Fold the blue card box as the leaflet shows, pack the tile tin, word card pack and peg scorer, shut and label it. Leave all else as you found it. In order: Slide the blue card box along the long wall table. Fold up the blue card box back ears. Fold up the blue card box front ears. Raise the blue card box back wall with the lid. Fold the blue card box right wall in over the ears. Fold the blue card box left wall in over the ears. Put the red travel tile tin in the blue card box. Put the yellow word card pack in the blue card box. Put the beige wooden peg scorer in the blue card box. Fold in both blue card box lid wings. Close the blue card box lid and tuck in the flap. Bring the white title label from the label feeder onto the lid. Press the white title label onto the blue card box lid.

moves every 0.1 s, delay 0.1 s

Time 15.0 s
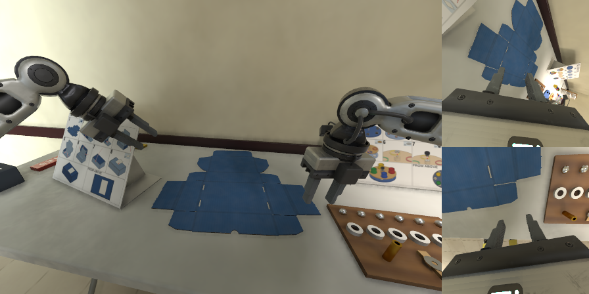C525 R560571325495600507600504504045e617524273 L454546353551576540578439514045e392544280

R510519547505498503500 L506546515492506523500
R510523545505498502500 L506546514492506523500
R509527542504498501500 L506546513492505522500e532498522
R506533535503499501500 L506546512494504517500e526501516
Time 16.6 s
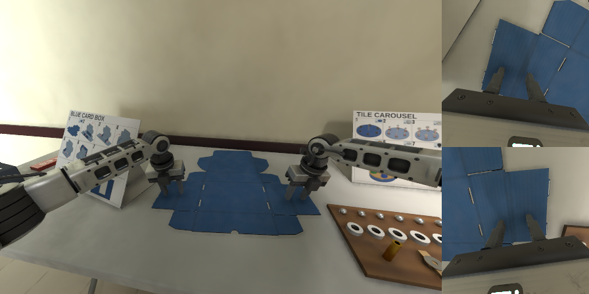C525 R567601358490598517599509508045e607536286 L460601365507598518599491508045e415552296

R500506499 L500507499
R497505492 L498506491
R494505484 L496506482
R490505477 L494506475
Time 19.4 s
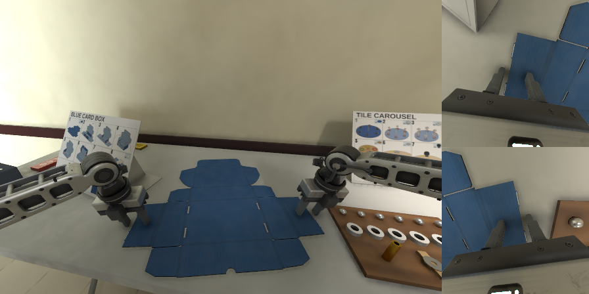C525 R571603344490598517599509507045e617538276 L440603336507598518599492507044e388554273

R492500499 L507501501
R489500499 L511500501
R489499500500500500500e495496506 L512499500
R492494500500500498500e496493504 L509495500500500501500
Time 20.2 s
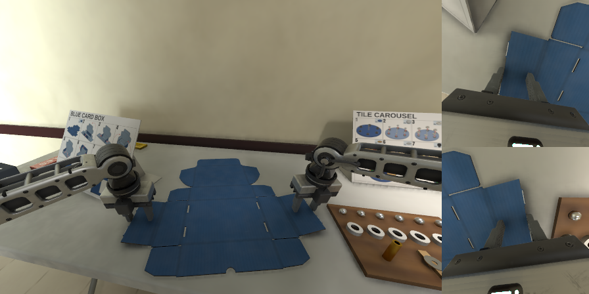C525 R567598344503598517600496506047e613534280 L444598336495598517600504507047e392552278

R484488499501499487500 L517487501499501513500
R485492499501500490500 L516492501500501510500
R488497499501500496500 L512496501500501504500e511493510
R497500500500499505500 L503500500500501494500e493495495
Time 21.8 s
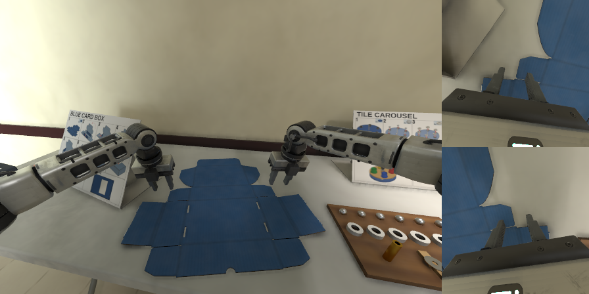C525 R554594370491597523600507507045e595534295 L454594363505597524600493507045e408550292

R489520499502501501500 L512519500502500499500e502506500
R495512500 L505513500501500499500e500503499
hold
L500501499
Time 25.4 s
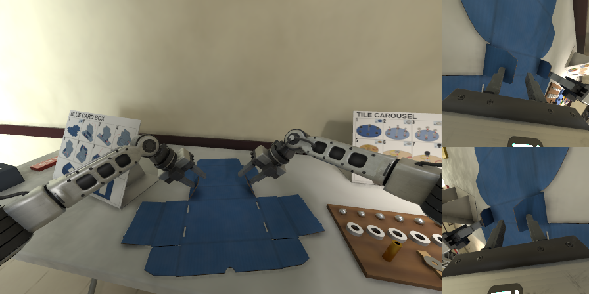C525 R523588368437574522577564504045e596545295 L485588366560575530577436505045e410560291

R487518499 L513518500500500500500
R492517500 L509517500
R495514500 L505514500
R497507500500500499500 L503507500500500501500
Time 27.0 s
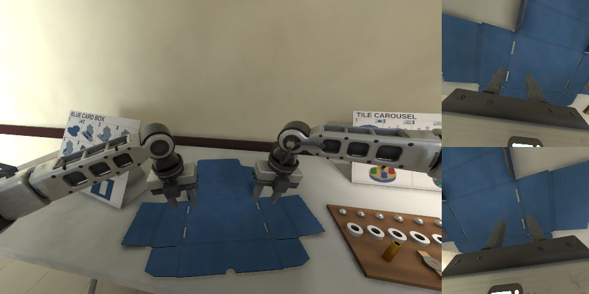C525 R538588337487598515599512506045e604528288 L474588333511598516599488507045e406549291

R534511467 L470511462498501503500
R531514468e529503471 L474514463
R522519471e521506477 L482519467
R512522474 L490523472
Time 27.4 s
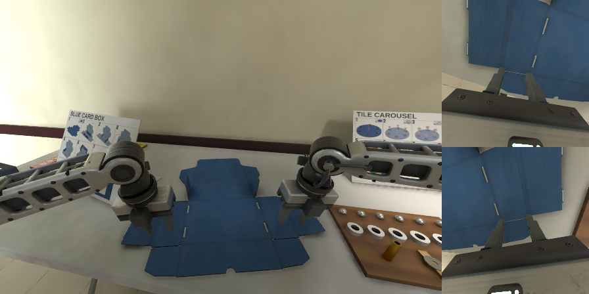C525 R550593325490598514599509506045e614529279 L463592319508598515599491506045e395550283

R506522480 L497522480
R502517486 L500517486
R500510493 L501510492
R500503498
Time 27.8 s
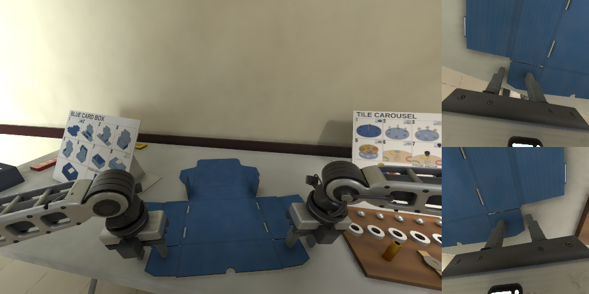C525 R552601317490599514599509506045e619533273 L462601310508599515599491506045e391554277

hold
hold
R497503500 L503502500
R494505500 L507505500
R493504500 L508504501500499500500
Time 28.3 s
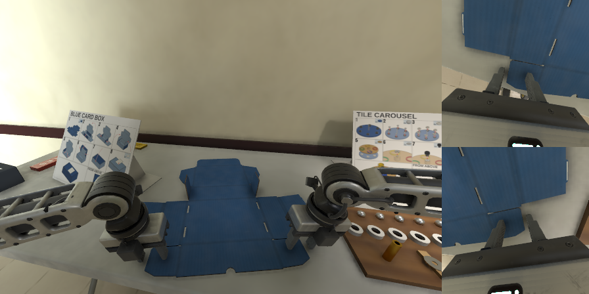C525 R551602316490599514599509506045e618533274 L463602310508599515599491506045e392555278

R493500500500499499500 L507500501500499501500
R494495500500499498500 L506495501500500502500
R493489500500500496500 L507490501500501503500
R491485499501500492500 L509486500500501508500
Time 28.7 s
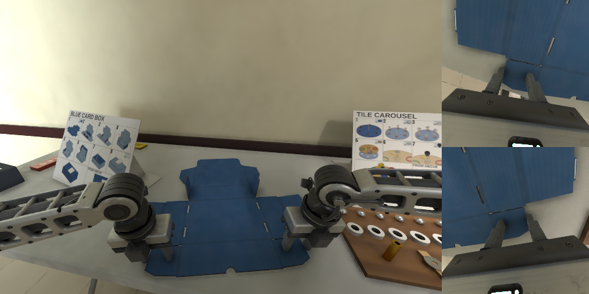C525 R550602316493599513600506506047e617533276 L465602311505599514600494507046e394555280

R489484499501499488500 L511484500499500512500
R487485499501499487500 L513485501499500513500e531482528
R485487499501500487500 L514488501499501513500e532477526
R487492499501500490500 L513492501500501510500e526480519
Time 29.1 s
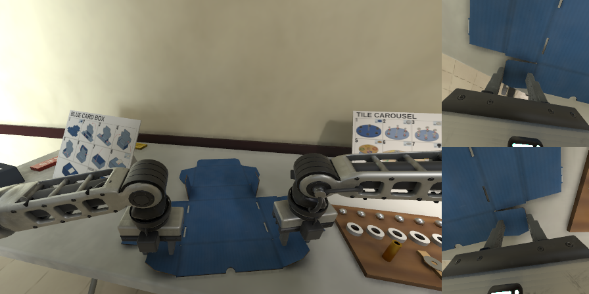C525 R547594316515598515599484506047e604525287 L467595311483598513598516507046e408547293

R490497499500500495500 L510496501500500505500e517487511
R498500500500500505500 L502499501501500495500e492492496
R506503500499499514500 L495502500501500486500
R511505501498499519500 L489504499501500481500
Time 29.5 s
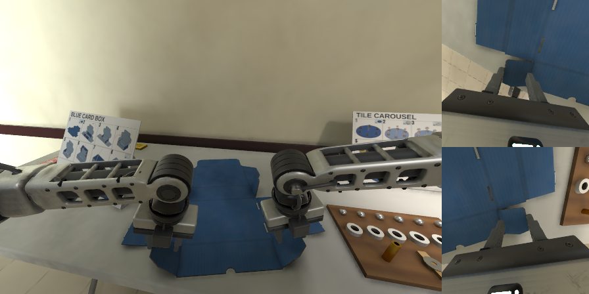C525 R546593316518597515598481506045e606525286 L469593311480597513598519507045e406544292

R513507501498500520500 L487507499501500480500
R510513501499500519500 L491514499501500481500
R504520500499500518500 L496520499501500482500
R498511500499500518500 L502511500501500482500
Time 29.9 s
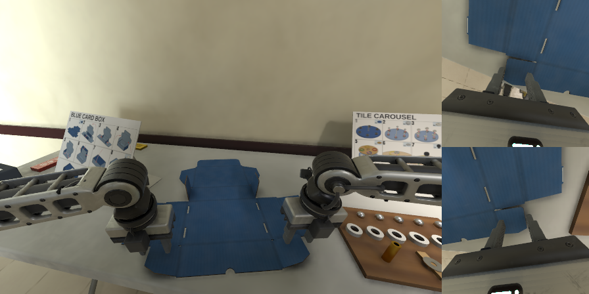C525 R550597316493599513600506507045e617532275 L465597311505599514600494507045e393548281

R493495499499500518500 L507495501501500482500
R488481499499500517500 L512481501502500482500
R482474499499500517500 L518474501502500483500
R477474499499500516500 L523475501501500484500
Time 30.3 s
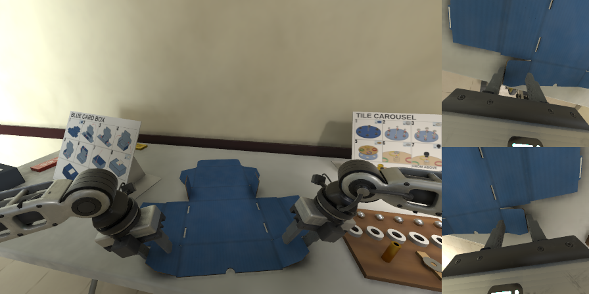C525 R548596316467594512594532507045e623536267 L467596311531593516594467506045e385550270

R473478498498500516500 L527478502500500484500
R470487497498500514500 L529486502500500486500
R470495498499500512500 L530495502501500488500
R472503498500500511500e494504509 L529504502501500489500
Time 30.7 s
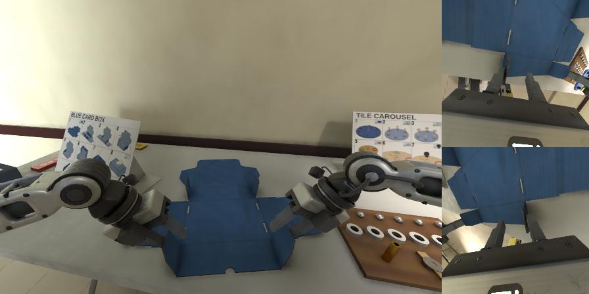C525 R536587315446584510584553505045e623537266 L478587312552584517584446506045e385551271

R474510498500500510500e495506509 L526510502501500491500
R478514498e492506512 L522514501500500494500
R482517499e491505514 L518516501
R487518499e492506512 L513518501500500500500
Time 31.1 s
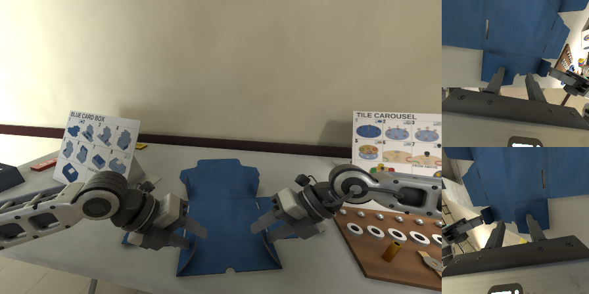C525 R524590315436576510577564505045e620538272 L491590312563576518576436506044e391557276

R491517499e494504509 L509516501
R495513499 L505513500
R497507500500500499500 L503507500500500501500
R498492500500500493500 L502492500500500508500
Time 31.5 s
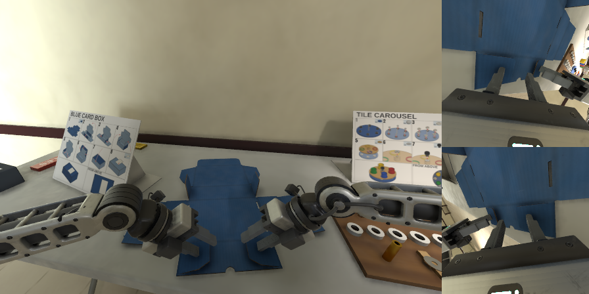C525 R521596314436576510577564505045e618540275 L494596313562576518577436505044e393560277

R498479498500500486500 L503479501499501514500
R502480485500500486500 L505473508501507512500e520477526
R507490470498499489460 L508476515504514507500
R516498466496498488460 L511484519506523507500
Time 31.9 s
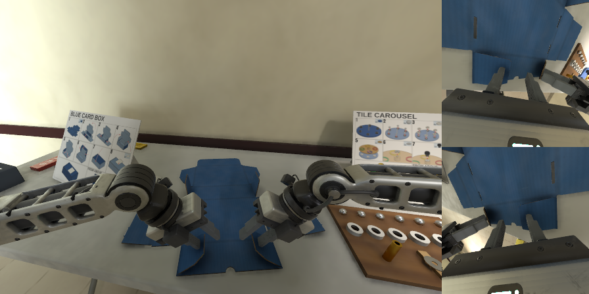C525 R520590312449585510586551505045e615533279 L495589314551584516585448502045e399553285

R524502469495497485460 L513491521508531509500
R531509480495497483488 L514498522509534510500
R533515492495498484500e502494497 L515503522510535511540
R527519501496499489500 L515506522510535511540
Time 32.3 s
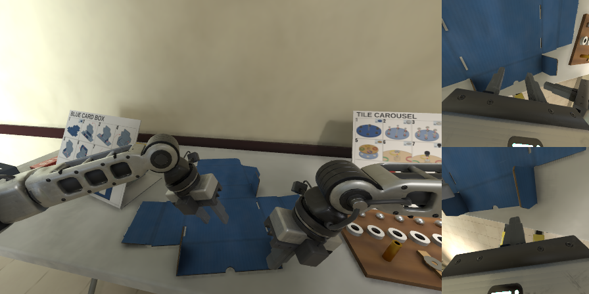C525 R532592299471596502596529506000e616529276 L502584324543590504581463454045e415548297

R518519505498499494500 L515507521510535510537
R509513503499499497500 L513510520510535510500
R503505501 L512513519510535511500e535492510
L510516517510535510500e533494508
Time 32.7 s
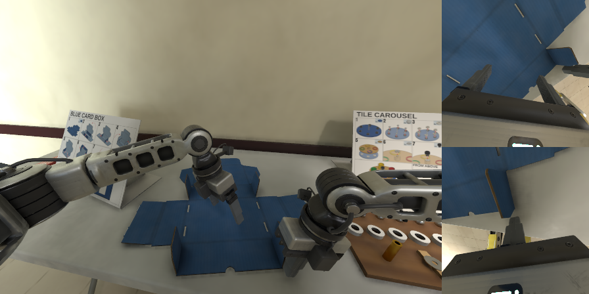C525 R539598300479598499598521506000e617530276 L507587332530595498554481418096e427546301

L507520515509533510500e526499504
L503524511507524507500e519503503
L501523507505515504500e510507501
L500515504502507502500
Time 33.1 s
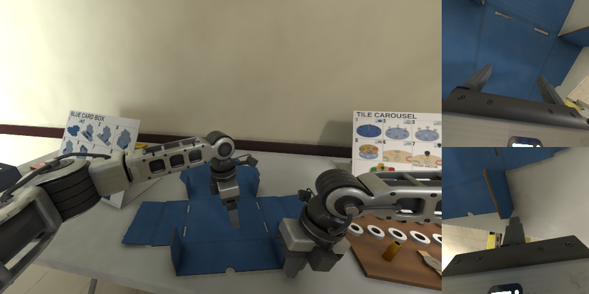C525 R539599300479598498598521506000e616531276 L510596338516599500513498401096e439545304

hold
hold
hold
L500512501
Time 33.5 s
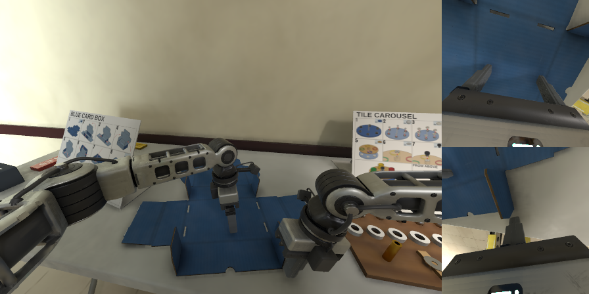C525 R539599300479598499598521507000e617531276 L511600340514599501506500400096e440547304

R500500501 L501521501
R500500506 L501516500
R500500511 L500514500
R500494511
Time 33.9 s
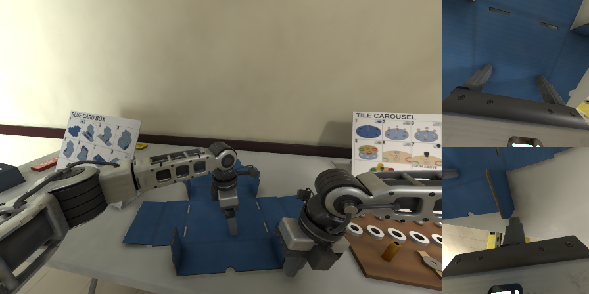C525 R539599301479598499598521507000e616531277 L511603340514599501507500400095e441549304

R499486509
R499479512
R499476519
R498476528501501500500
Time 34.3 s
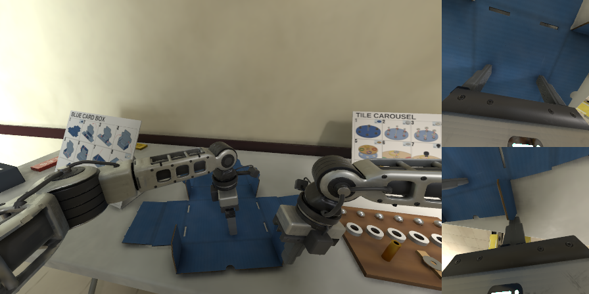C525 R539592306479598498598521507000e615528278 L511603341514599501507500400096e441549304

R497479536
R497487541e483491515
R497495544
R498505543
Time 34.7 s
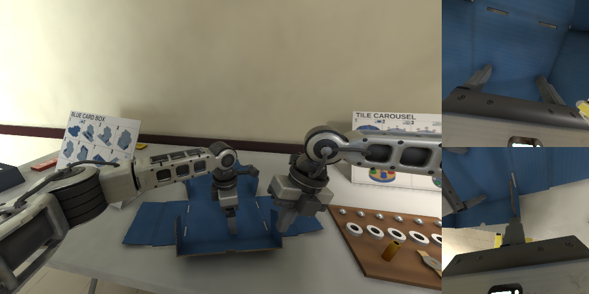C525 R537583320479598498598521506000e609524284 L511603341514599501507500400095e441549304

R498510540
R498499536502500499500
R498484534505501498500
R498483540507501498500 L500514499
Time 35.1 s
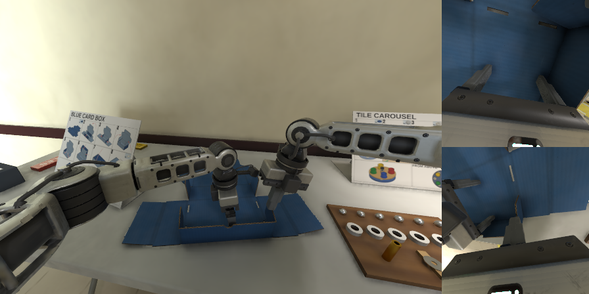C525 R536584334479598499598521506000e603526289 L511603340514599501507500400095e441548304

R498491549507501498500
R498498554507501498500e471499517
R498500555507501498500e468501517
R498501555507501499500e465504517
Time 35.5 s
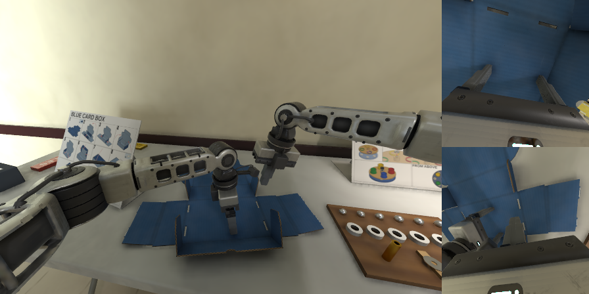C525 R535578354483598509598517506000e593524295 L511603341514599501507500400095e441548304

R497503554507501499500
R498509552507501498500
R498516547507501498500
R499529531507501498500
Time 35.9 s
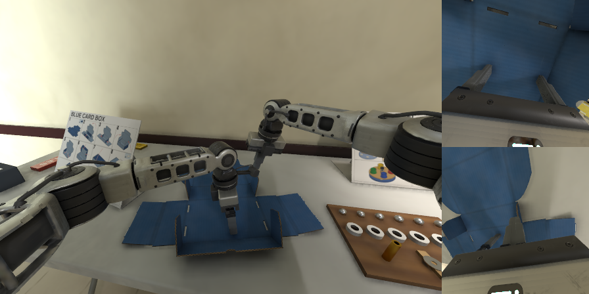C525 R534579377485597519599514507000e575528302 L511603341514599501507500400095e441548304

R500540514507501498500
R501540504506501499500
R500532500504501499500
R500518499
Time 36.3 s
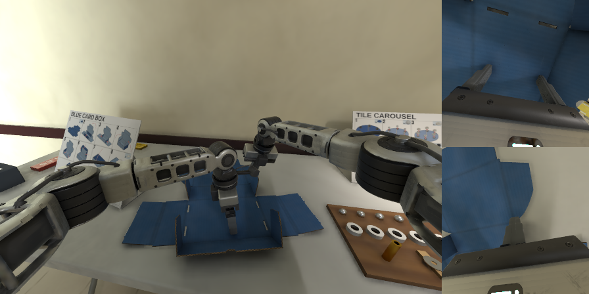C525 R534594385488595528599511507000e571535304 L511603341514599501507500400095e441548304

R500507497
R500499492
R501492487499500500500
R501487483
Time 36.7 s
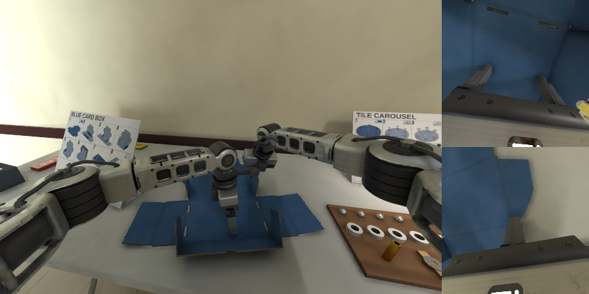C525 R534595383488594531599511506000e576534303 L511603340514599501507500400095e441548304

R501484480
R500482476
R500484470499499500500
R501491466
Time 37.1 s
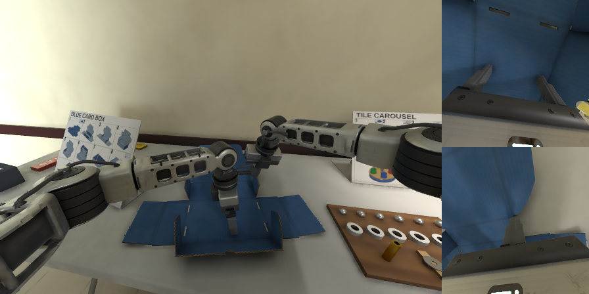C525 R534587377488594533599511506000e582529300 L511603340514599501506500400095e441548304

R502497465498500499500
R502504466e519490488
R502509469
R502512473
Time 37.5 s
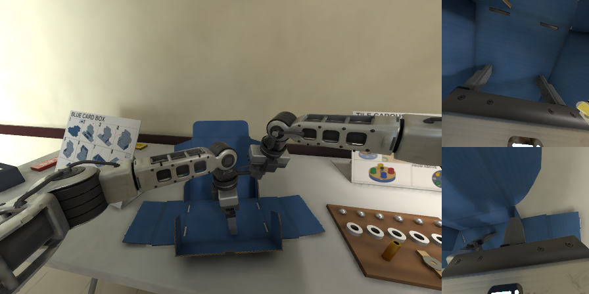C525 R534583361488593534599511506000e594523294 L511603340514599501506500400095e441549304

R502513479
R501511488
R501507496
hold
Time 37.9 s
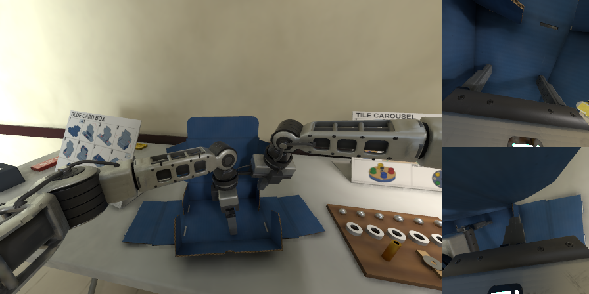C525 R535586354488594533599510506000e597523292 L511603340514599501506500400095e441549304

R501504501499500500500
R501504501
R501503502
R501497514498500499500
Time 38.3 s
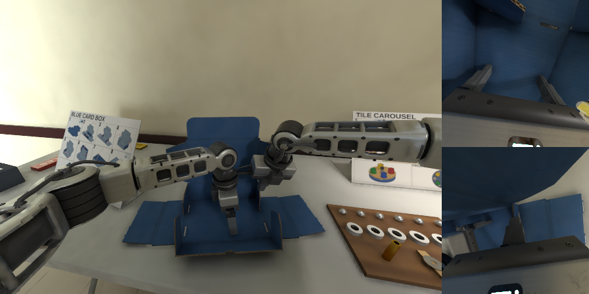C525 R535586354488594533599511506000e597523292 L511603340514599501506500400095e441549304

R501490528497501499500
R500492534
R499497534
R499503532
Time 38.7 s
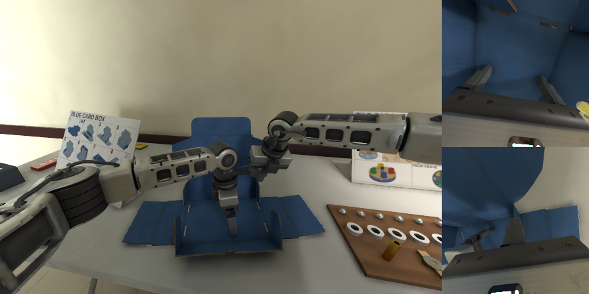C525 R535582363489595531599510505000e591523295 L511603340514599501506500400095e441548304

R499507531
R498511529
R498515527
R499518525
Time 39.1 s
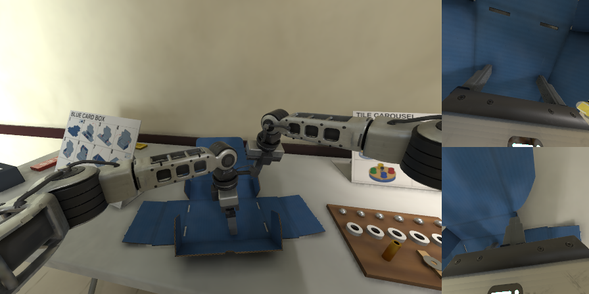C525 R534585376489595530599510505000e581528301 L511603340514599501506500400095e441548304

R499521522
R499523515
R500523508
R501518502
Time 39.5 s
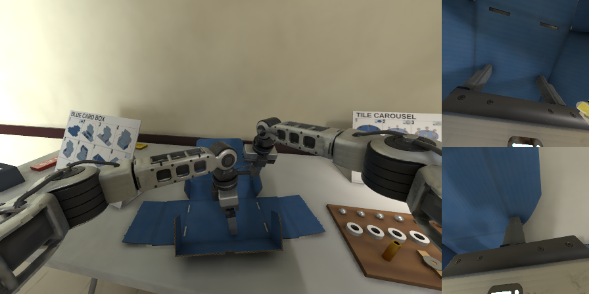C525 R534594385489595530599510505000e571536304 L511603340514599501506500400095e441548304

R500512497
R501505496
R502501497
R502493496
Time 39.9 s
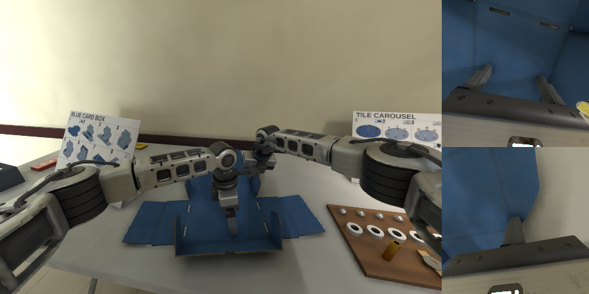C525 R534598384489595530599510505000e573537304 L511603340514599501506500400095e441548304

R502487492
R501483487
R501481483500500500500e519480492
R501481478
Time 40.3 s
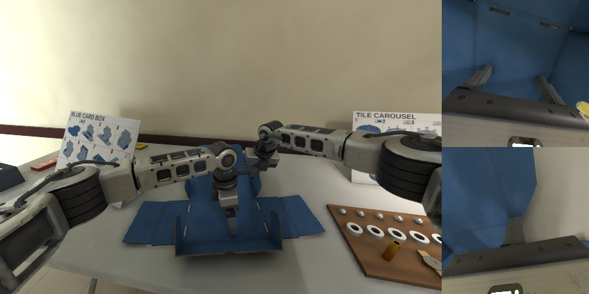C525 R534591379489594531599510505000e580530301 L511603340514599501506500400095e441548304

R501484474
R501490471500500500500
R501495470
R501502470
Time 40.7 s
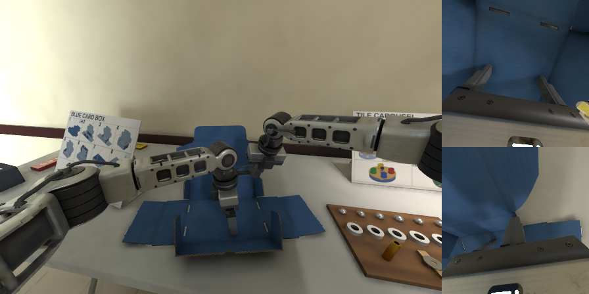C525 R535584367489594533599510506000e590524296 L511603340514599501506500400095e441549304

R501508472499500500500
R501511476
R500511481
R500508489
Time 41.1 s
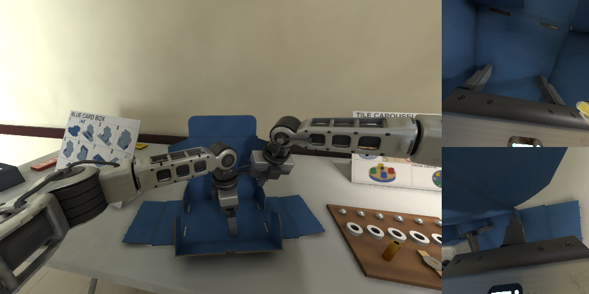C525 R535585357489594533599510505000e596523293 L511603340514599501506500400095e441548304

R500505497
hold
hold
L496499498500499501500
L492482495500499502463
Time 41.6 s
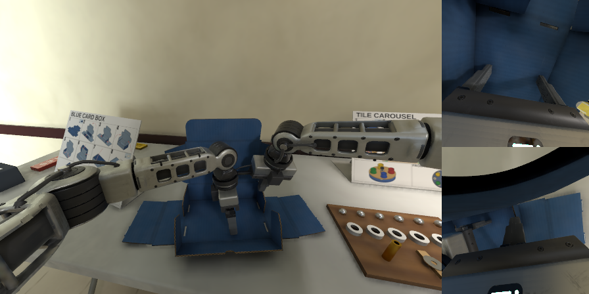C525 R535586353489594533599510505000e597523292 L511603340514599501506500400095e441548304

L488463492500500503500
L484455489500500503500e486473500
L475461485500500503500
L466470481499501504500
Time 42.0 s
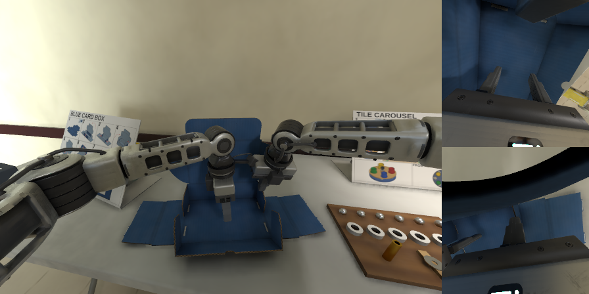C525 R535586353489594532599510505000e597523292 L506589336510600501507500400058e436541304

L461477478499500504500
L459483477499500504500
L458490480499501503500
L461496485499500503500
